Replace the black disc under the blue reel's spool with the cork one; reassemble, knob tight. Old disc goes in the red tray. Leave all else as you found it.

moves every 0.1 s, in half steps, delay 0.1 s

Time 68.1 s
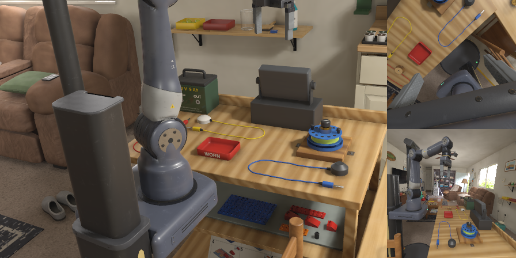C526 R550584556500600499550499413110e478537514

R548580529500592500500
R546578529500590500460
R546578529500590500460
R548578529501590498460
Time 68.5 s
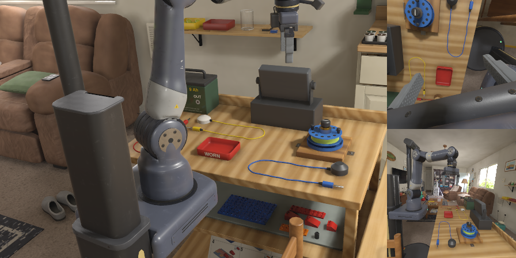C526 R561601562499600500484500401104e488539520

R548578529499590497460
R548578529500592500464
R547578530500592500500
R548578529501590498500
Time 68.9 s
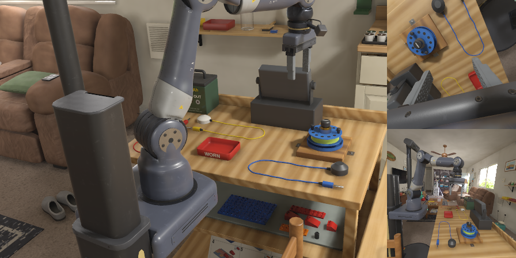C526 R571619569499600500426499433068e500544527

R547578530501592498500
R547576528500590500500
R547576528500590500500
R547576528501590498500
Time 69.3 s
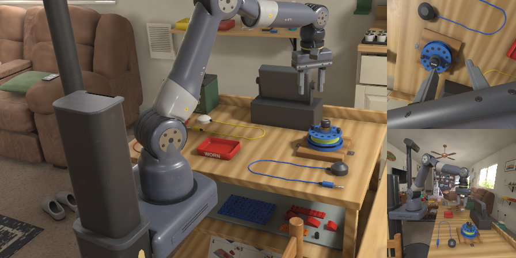C526 R582636575499600500400499495050e513552535

R545574527501588498500
R543572526500584500500
R536558522500568500500
R526542515501548498500
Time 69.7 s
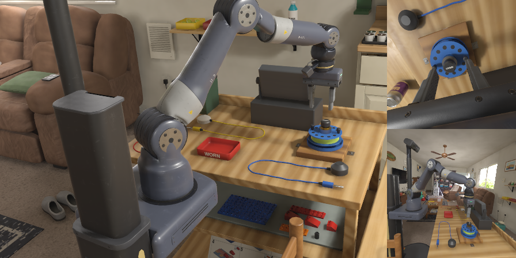C526 R592652582499600500417499556050e524563542

R510518507501524498500
R502504501
hold
R499498497500500500500
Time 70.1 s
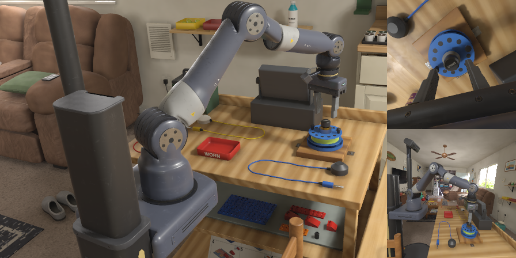C526 R595658584500600500432500574050e528568544

hold
R498502499
R498518499
R501536498
R501542498
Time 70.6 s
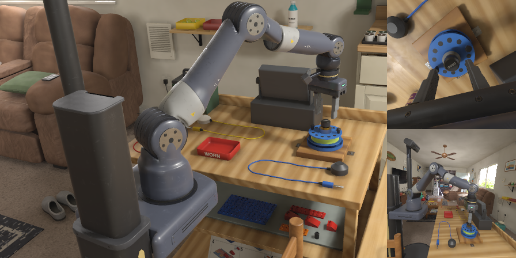C526 R596660584500600500432500574050e528569544

R500538500
R498522499
hold
hold
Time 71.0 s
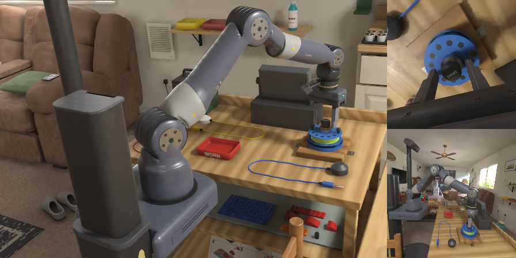C526 R596668584499600500432500574050e531572546

R498496499500500500460
R498498499500500500460
R498498499500500500460
R499498497500500500461
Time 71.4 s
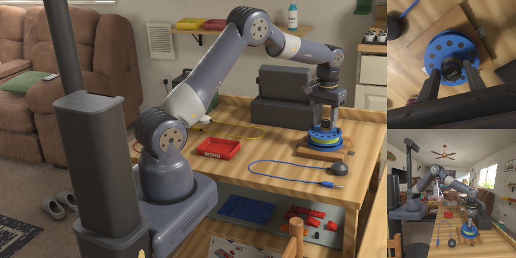C526 R596668584499600500432500574038e530572546

hold
hold
R499498497501492498500
R499498497501454498500
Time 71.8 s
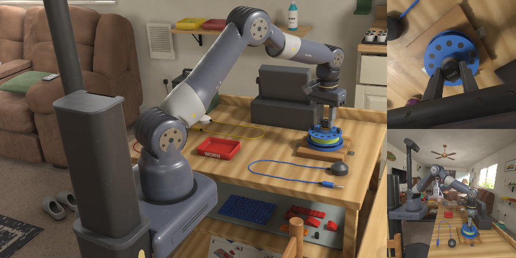C526 R596668584499600500432499574029e530572546

R499498497500412500500
R499498497500392500500
R499498497501388498500
R499498497501386498500
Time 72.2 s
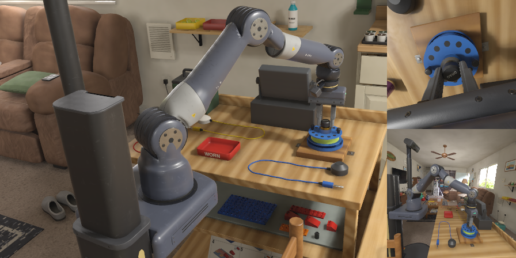C526 R596668584499600500404499529029e530572546

R499498497501386498500
R499498497501386498500
R499498497501388498500
R499498497501388498500
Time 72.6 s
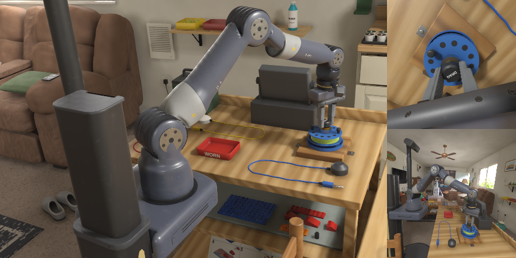C526 R596668584500600500415499447029e530572546

R499498497503390499500
R499498497503390499500
R499498497503388499500
R499498497503386499500
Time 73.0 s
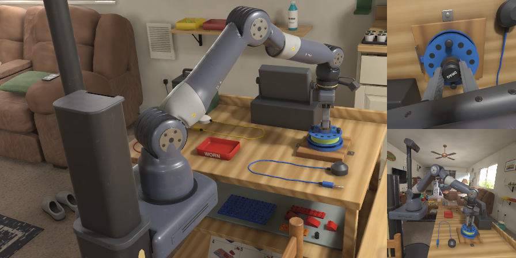C526 R596668584500600499481499402029e530572546

R499498497502388501500
R497498496502386501500
R497498496502388501500
R497498496502388501500
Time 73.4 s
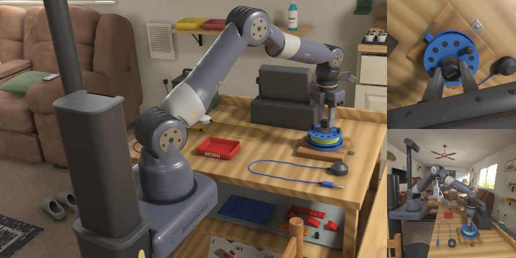C526 R596668584500600499561499421029e530572546

R497498496502388501500
R497498496502388501500
R497498496501390503500
R500498496499386502500
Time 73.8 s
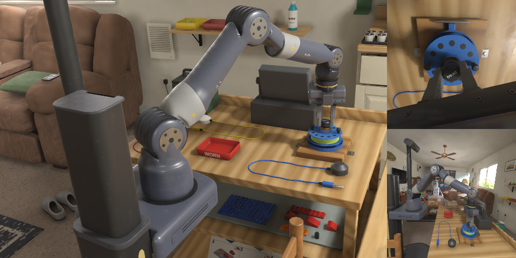C526 R596668584501600500600499492029e530571546

R500498496499388502500
R500498496500388500500
R500498496500390500500
R500498496500388500500
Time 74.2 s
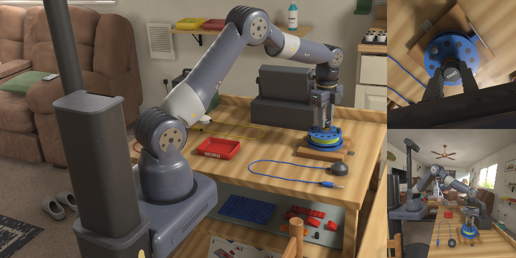C526 R596668584500600500572500569029e530571546

R500498496500388500500
R499498497500388500500
R499498497500396500512
R499498497500434500500
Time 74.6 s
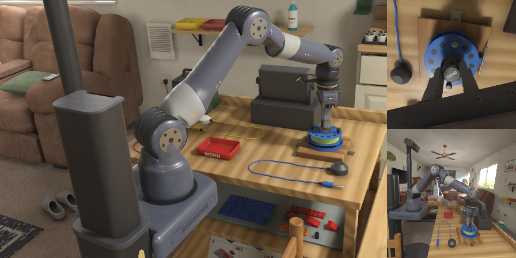C526 R596668584500600500498500600029e530572546

R499498497500474500500
hold
R498498499500508500500
R498498499500548500500
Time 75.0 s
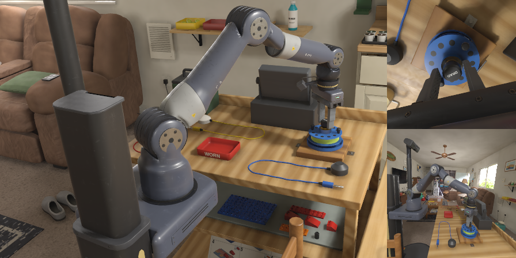C526 R596668584500600500468500595041e530572545

R498498499500588500500
R498498499500608500500
R499498497500612500500
R499498497500614500500
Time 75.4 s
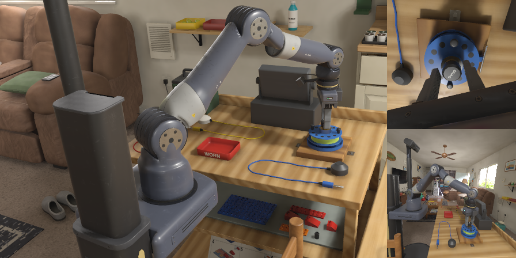C526 R596667584500600500522500598041e530571545

R498498499499614502500
R498500499499612502500
R498500499500610500500
R498498499500610500500
